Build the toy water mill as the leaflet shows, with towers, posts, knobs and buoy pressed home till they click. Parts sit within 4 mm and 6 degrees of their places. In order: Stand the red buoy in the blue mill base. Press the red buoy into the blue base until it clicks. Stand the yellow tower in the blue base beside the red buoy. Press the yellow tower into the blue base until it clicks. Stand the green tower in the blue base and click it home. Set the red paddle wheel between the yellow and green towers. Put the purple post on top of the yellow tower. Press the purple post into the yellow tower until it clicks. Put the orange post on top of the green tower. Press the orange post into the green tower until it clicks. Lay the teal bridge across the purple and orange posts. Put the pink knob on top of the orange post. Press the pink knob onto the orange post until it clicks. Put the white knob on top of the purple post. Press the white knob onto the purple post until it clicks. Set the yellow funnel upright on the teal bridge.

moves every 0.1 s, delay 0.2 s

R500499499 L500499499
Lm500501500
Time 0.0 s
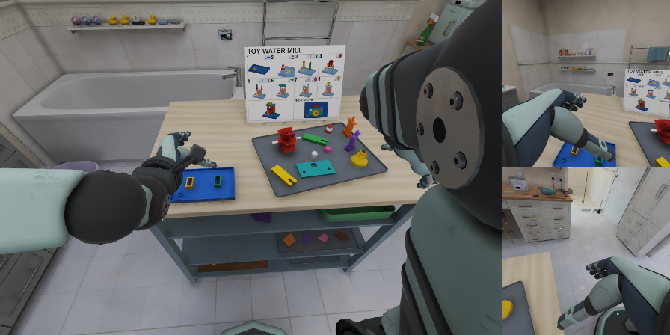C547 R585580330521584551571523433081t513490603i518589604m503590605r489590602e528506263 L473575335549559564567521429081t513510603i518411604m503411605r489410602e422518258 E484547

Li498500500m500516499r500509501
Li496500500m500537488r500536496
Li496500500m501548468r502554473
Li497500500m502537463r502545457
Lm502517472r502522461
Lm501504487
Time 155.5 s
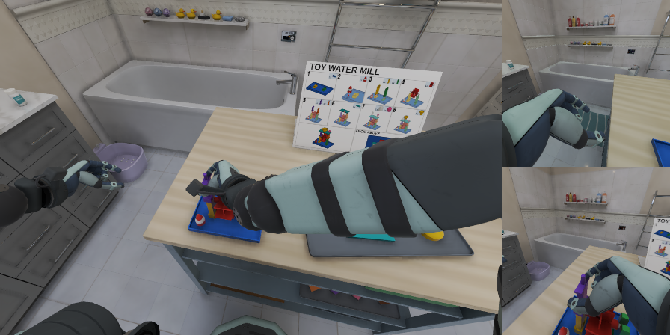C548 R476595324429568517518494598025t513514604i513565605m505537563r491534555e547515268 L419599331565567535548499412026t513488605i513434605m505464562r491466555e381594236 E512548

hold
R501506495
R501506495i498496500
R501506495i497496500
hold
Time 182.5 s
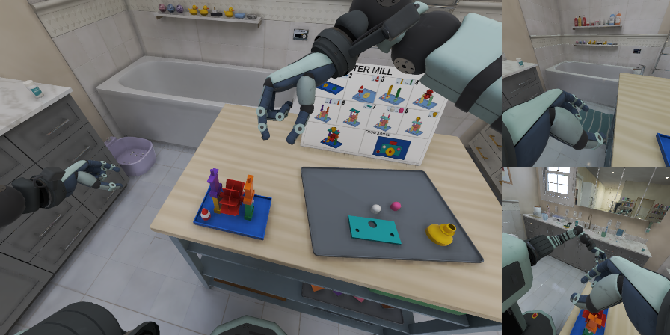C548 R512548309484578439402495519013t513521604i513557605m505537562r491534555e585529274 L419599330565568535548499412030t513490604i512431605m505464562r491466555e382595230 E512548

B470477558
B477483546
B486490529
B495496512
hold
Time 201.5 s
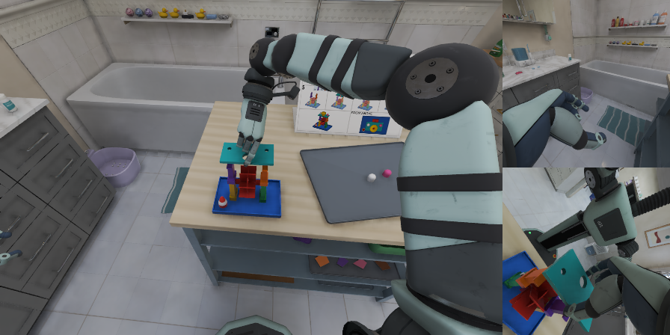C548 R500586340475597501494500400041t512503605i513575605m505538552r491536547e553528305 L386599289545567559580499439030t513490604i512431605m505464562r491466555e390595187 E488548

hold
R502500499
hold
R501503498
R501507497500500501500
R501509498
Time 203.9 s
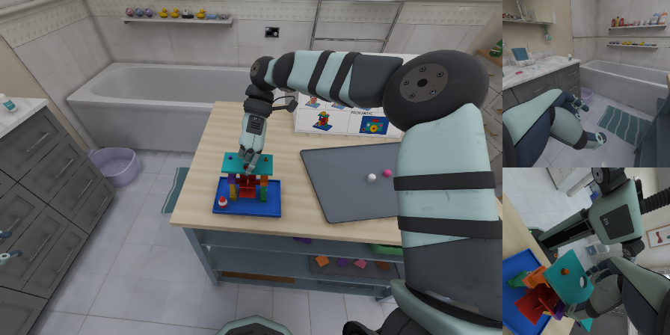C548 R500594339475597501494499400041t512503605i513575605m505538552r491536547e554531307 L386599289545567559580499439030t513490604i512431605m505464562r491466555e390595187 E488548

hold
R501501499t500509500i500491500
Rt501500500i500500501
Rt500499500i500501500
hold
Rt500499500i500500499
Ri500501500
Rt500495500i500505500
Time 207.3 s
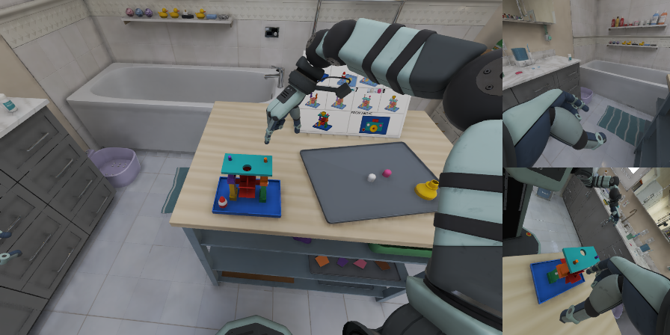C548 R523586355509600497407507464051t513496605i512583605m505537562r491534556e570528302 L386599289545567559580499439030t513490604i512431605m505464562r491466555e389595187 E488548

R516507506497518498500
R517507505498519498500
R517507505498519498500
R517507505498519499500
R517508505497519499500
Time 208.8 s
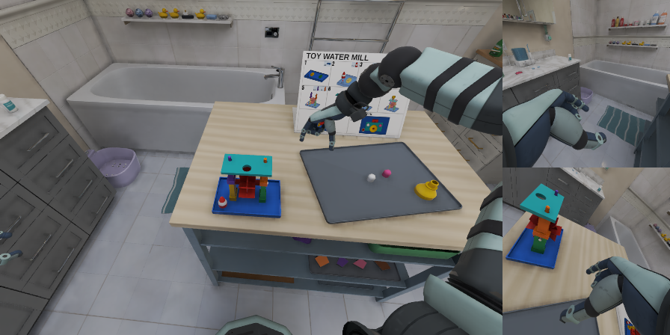C548 R550599363498597476423513562051t513496605i512583605m505537562r491534556e596539297 L385599289545567559580499439030t513490604i512431605m505464562r491466555e389595187 E488548

R522510501499519502500
R523510501499519502500
R523510501499519503500
R523510501500519503500
R523510500500519503500
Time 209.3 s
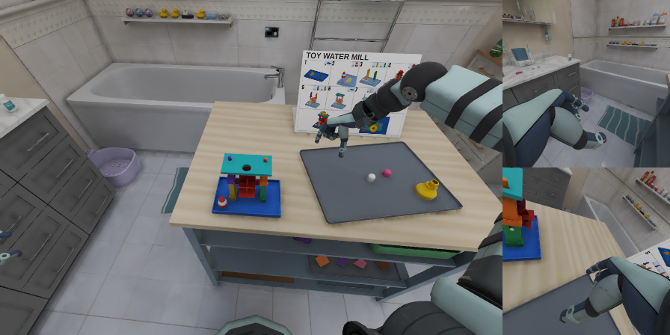C548 R561604365485596477448512585051t513496605i512583605m505537562r491534556e606546292 L385598289545567559580499439030t513490604i512431605m505464562r491466555e389595187 E488548

R523510500500519503500
R524510500500519503500
R525509500501519504500
R525509499501519504500
R525510498501519504500
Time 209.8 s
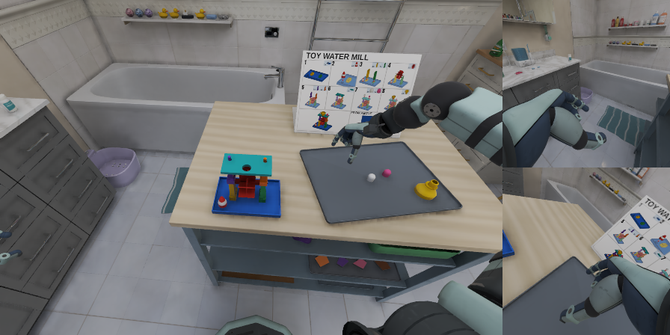C548 R572610366472595485480510597051t513496605i512583605m505537562r491534556e614554285 L385598289545567559580499439030t513490604i512431605m505464562r491466555e389595187 E488548

R526510497502518504500
R526509497502518504500
R526508497502519505500
R527509497503519505500
R527508496504518505500
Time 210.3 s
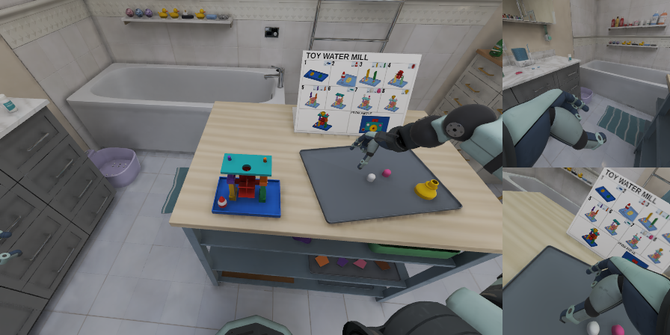C548 R585615366462592499513507599051t513496605i512583605m505537562r491534556e621564277 L385598289545567559580499439030t513490604i512431605m505464562r491466555e389595187 E488548

R527507494504518505500
R528507494504518505500
R528506494504518505500
R528506493505518505500
R528505492506518505500
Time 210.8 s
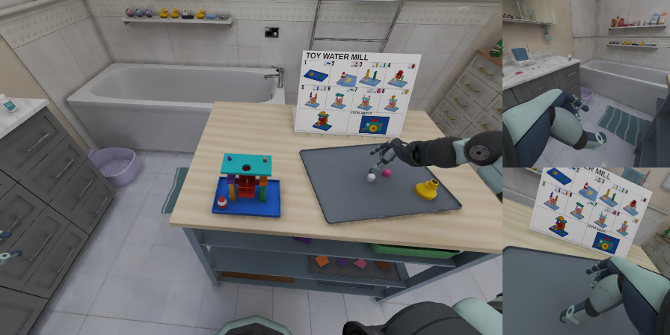C548 R600619364456588519544503590051t513496605i512583605m505537562r491534556e625579267 L385598289545567559580499439030t513490604i512431605m505464562r491466555e389595187 E488548

R528505491506518505500
R528504492506517505500
R526505492505516505500
R523504493505514505500
R518503495504511504500
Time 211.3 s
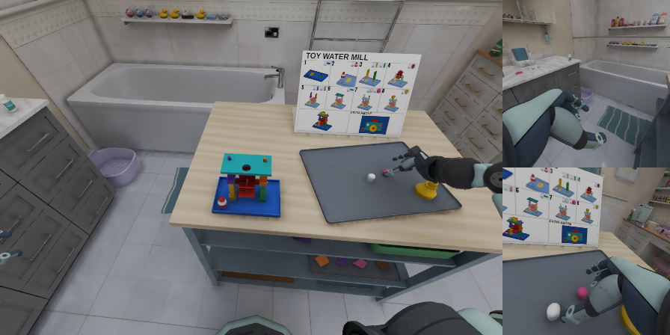C548 R614621361457580541570501571051t513496605i512583605m505537562r491534556e625594258 L385598289545567559580499439030t513490604i512431605m505464562r491466555e389595187 E488548

R512501496503508502500
R506500497
R502500498500502500500
hold
R499499500500500500500
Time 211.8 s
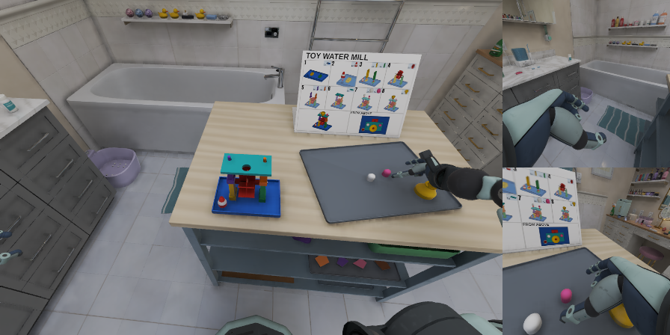C548 R620622360460577550579501562051t513496605i512583605m505537562r491534556e624598255 L385598289545567559580499439030t513490604i512431605m505464562r491466555e389595187 E488548

R499499500t500502500i500497500
R498501501t500505500i500494500
R497504502t500508500i500491500
R496505503501500500500t500510500i500490500
R496505503t500511500i500489500
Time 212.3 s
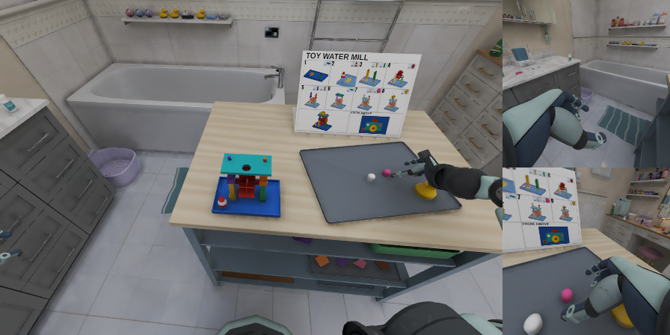C548 R620623361460577550579501562044t513500605i513577605m505537562r491534556e624598255 L385598289545567559580499439030t513490604i512431605m505464562r491466555e389595187 E488548

R496505503t500510500i500494500
R496506503t500503500i500495500
R496508504t500502500
R496511504t500502500
R496513504t500504500i500496500m500500499
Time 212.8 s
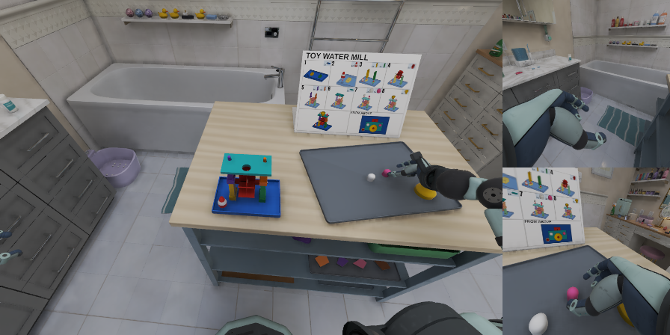C548 R617627363460577550579500562028t513511605i513566605m505537562r491534556e624598256 L385598289545567559580499439030t513490604i512431605m505464562r491466555e389595187 E488548

R496513504t500500499i500499500m499500500
R498508503t500501500i500498500
Ri500501500
R500499499
hold
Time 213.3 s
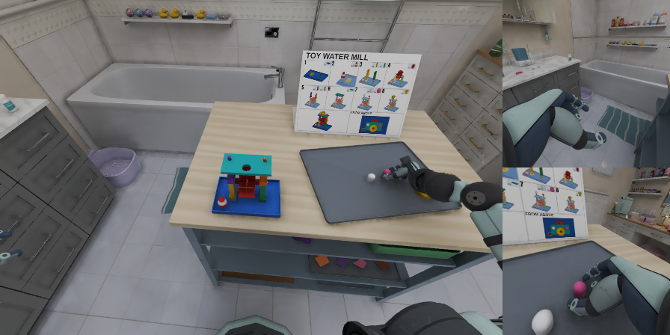C548 R616632365460577550579500562025t513513605i513564605m505537562r491534556e624597257 L385598289545567559580499439030t513490604i512431605m505464562r491466555e389595187 E488548

hold
hold
R499499499
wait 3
R499500499t500504500i500497500m501500500
Rt500505500i500495500
Rt500505500
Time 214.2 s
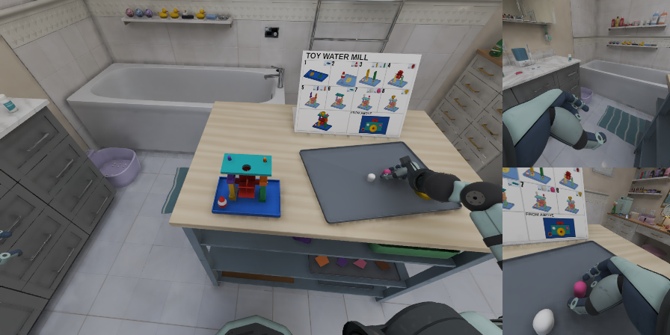C548 R616632365460577550579500562024t513514605i513564605m505537562r491534556e624598257 L385598289545567559580499439030t513490604i512431605m505464562r491466555e389595187 E488548

R500500500t500505500i500495500
Rt500505500i500495500
Ri500495500
Rt500505500i500495500
Rt500505500i500495500
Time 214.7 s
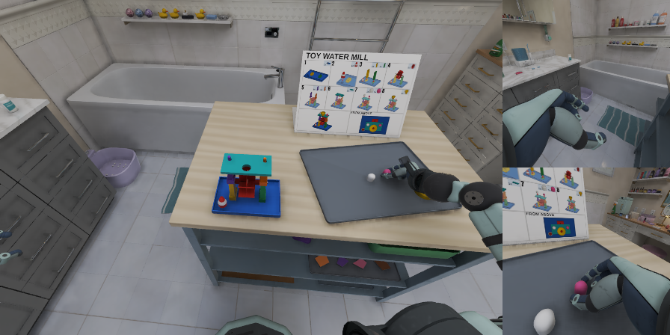C548 R615632365460577550579500562013t513521605i513557605m506537562r491534556e624597257 L385598289545567559580499439030t513490604i512431605m505464562r491466555e389595187 E488548

Ri500495500
R500497499t500503499i501496499
R499486498500499500500t500507498i501493498m500500498r500500498
R495474497500498500500t501512496i502489496m500500497
R481469495500493500500r500500497
R467471493500487500500t501513496i502488496m500500497
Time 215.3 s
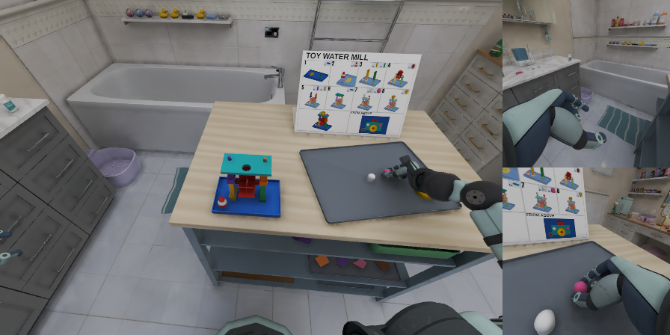C548 R615629365460577550578500563009t513524605i513554605m506537561r491534555e624596257 L385598289545567558580499439030t513490604i512431605m505464562r491466555e389595187 E488548

R456474491500483500500t501512497m500500497r500500498e504486501
R451477490500481500500r500500498
R449479489500480500500
R450478489500481500500m500500497r500500498
R450478489500481500500
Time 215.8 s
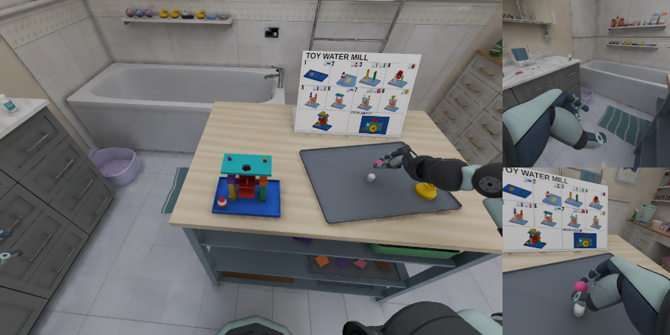C548 R595615361448577538559500581008t513524604i513553605m506537557r491534551e626590260 L385599289545567559580499439030t513490604i512431605m505464562r491466555e389595187 E488548

R450478490500481500500r500501498
R450478490500480501500m500500498r500501498
R449478490500480501500
R449479489500480500500
R449479489500481500500m500501499r500501499
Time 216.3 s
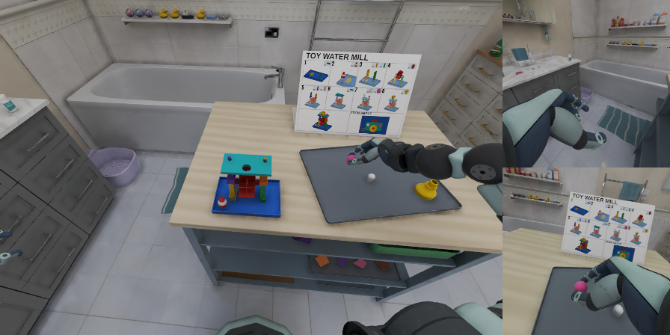C548 R568604355438577518528500596008t513524604i513553605m506537554r491535549e625578267 L385599289545567559580499439030t513490604i512431605m505464562r491466555e389595187 E488548

R449478489500481500500
R449478490500481500500
R449478490500481501500
R449478490500481501500
R449478490500480501500
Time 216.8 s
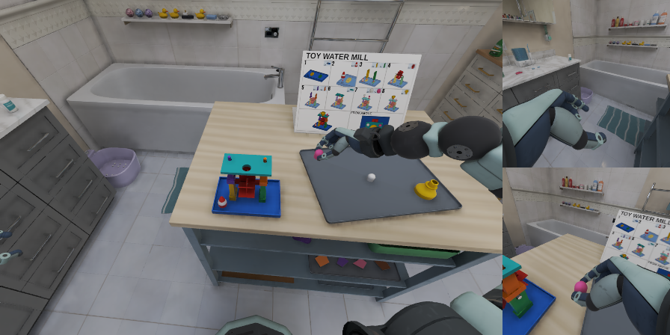C548 R541593348436577495493501600009t513524604i513553605m506538553r491536548e620560277 L385599289545567559580499439030t513490604i512431605m505464562r491466555e389595187 E488548

R450479490500481500500
R454481491500483500500
R461484492501485501500
R475496494500490501500
R489506497
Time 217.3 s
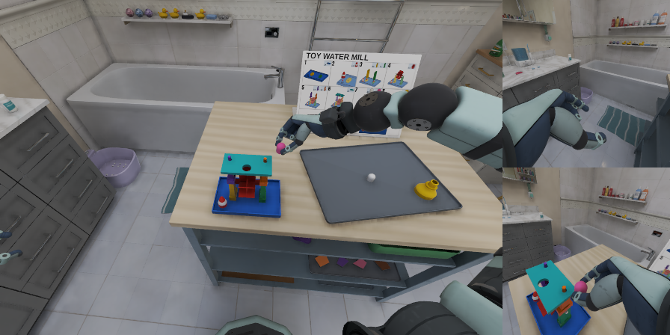C548 R516583343441577474461501592009t513524604i513553605m506538553r491536547e608544288 L385599289545567559580499440030t513490604i512431605m505464562r491466555e389595187 E488548

R498508498500499500500
hold
hold
hold
hold
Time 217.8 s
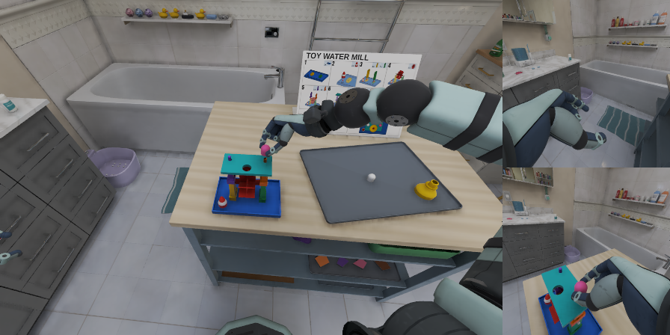C548 R511584341443577470455501589009t513524604i513553605m506538553r491536547e606544290 L385599289545567559580499439030t513490604i512431605m505464562r491466555e389595187 E488548

hold
R502500500
hold
Rt502512497r500500499
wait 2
R501503499
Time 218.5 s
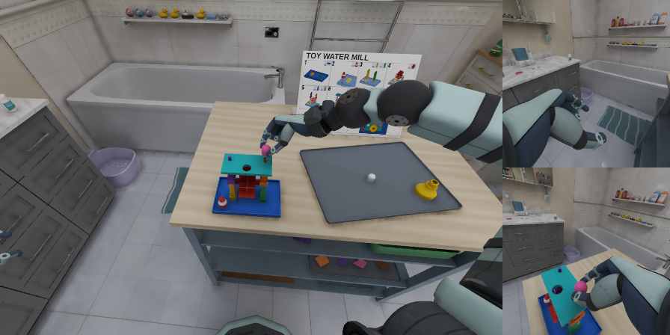C548 R511584342443577470455501589009t513524605i513553605m506538553r491536547e606544290 L385599289545567559580499439030t513490604i512431605m505464562r491466555e389595187 E488548

R501507499
R501509499
R501509499501500501500
R501510499
R500511499
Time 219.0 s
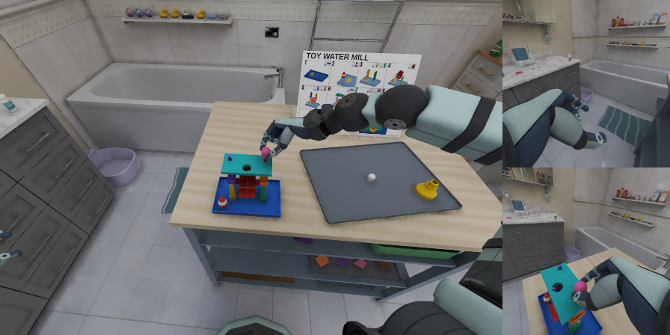C548 R511587342443577470455501589009t514524605i513553605m506538553r491536547e607545291 L385599289545567559580499439030t513490604i512431605m505464562r491466555e389595187 E488548

R500507499
hold
hold
R501500499t501509498i500491498
R501501499t500503499i500497499
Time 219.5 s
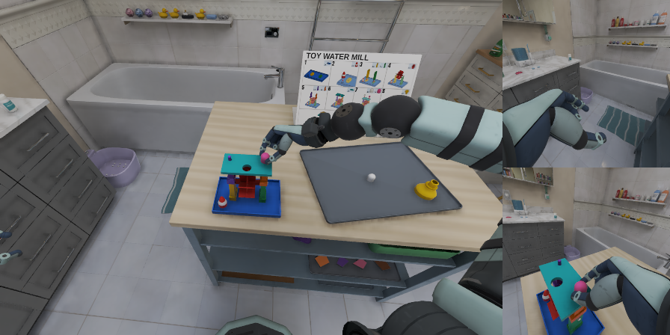C548 R511591342442576471455500589009t514524605i513553605m506538553r491536547e607547291 L385599289545567559580499439030t513490604i512431605m505464562r491466555e389595187 E488548

Rt500499500i501500500
Ri501500500
Rt500499500i500501500
Rt500499500i500501500
Rt500497500i500503500
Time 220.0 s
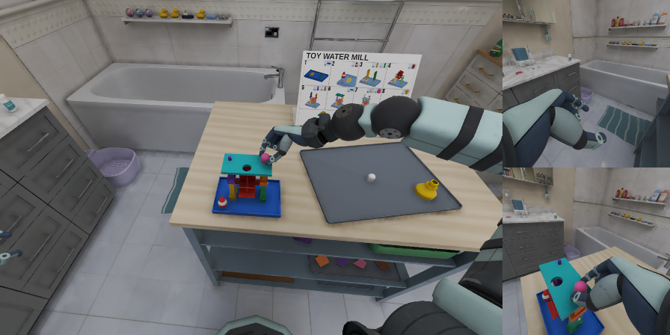C548 R511591342442576471455500589011t514523605i514555606m506538553r491536547e607547291 L385599289545567559580499439030t513490604i512431605m505464562r491466555e389595187 E488548

Rt500494500i500506500m500499503r500499502
Rt500495500m500500505r500498505
R501498499t499497500i499503500m500500506r500498506
R501491499m500500505r500499505
R501484499m499499504r500500504
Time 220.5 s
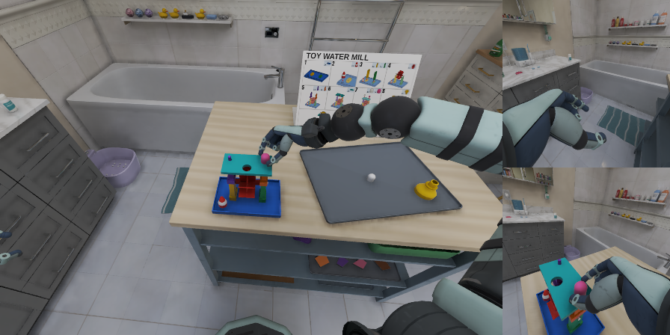C548 R511591342442576471455500589019t513518605i513561606m506537556r491534550e607547291 L385599289545567559580499439030t513490604i512431605m505464562r491466555e389595187 E488548

R504483494m499499503r500500503
R507488489m500500502
R508493488m500500502
R507497490
R504500493
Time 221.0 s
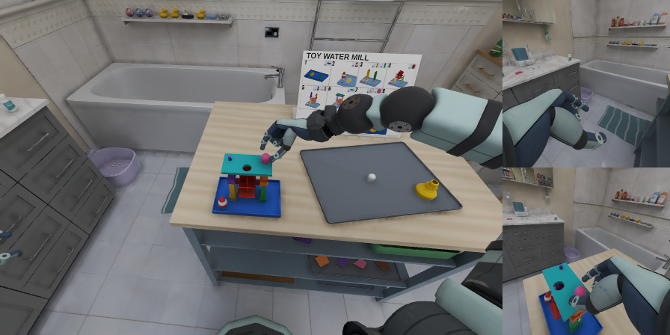C548 R513585339442576471455500589019t513517605i512561606m505536561r491534555e609546288 L385599289545567559580499439030t513490604i512431605m505464562r491466555e389595187 E488548

R502500497
hold
hold
R501501499499500499500
R501503500
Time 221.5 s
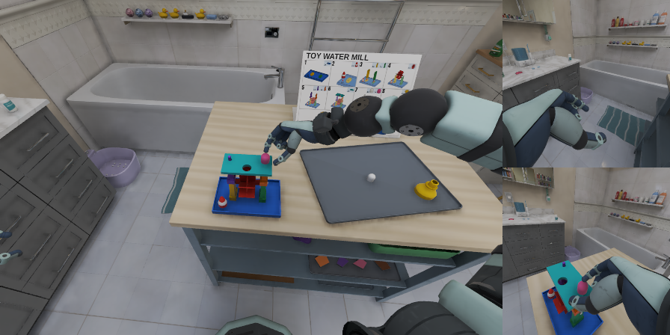C548 R514585337442576471455500589019t513517605i513561606m505536562r491534555e610546287 L385599289545567559580499439030t513490604i512431605m505464562r491466555e389595187 E488548

R501507500
R502511499
R503512498
R504516498
R503515498
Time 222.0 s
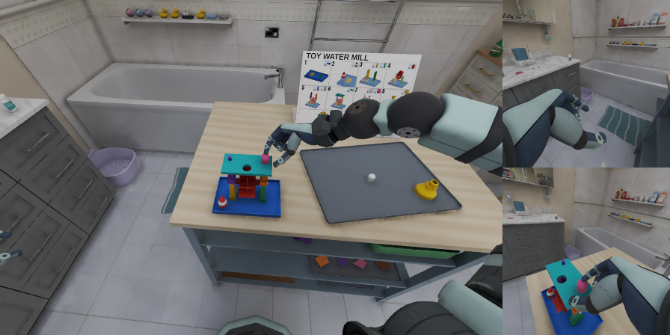C548 R514587338442576471455499589019t513517605i514561605m505536562r491534555e610547287 L385599289545567559580499439030t513490604i512431605m505464562r491466555e389595188 E488548

hold
Ri498501500
Ri497500500
R501513498t500498500i496503500
R500506498t500496500i496505500
R498499498t500497500i496506500
